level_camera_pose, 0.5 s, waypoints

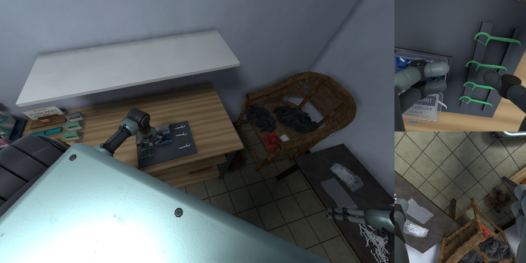R 554 625 7, 0 100 0, -91 0 41, 126, tips 0 -75 146, 12 74 147, -12 74 147. L -248 746 387, 0 100 0, -92 0 -40, 39, tips 0 35 134, 12 -20 131, -12 -23 131. Base. Head 24 58. Camera 819, 0 85 53, 100 0 0
R639656252500600500409500541126t500500500i500500500m500500500 L438687347500600500408500460039t500500500i500500500m500500500 B500500500 E500500

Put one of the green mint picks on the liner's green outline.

L433689341500600500402500521019t500486495i500505500m500509500
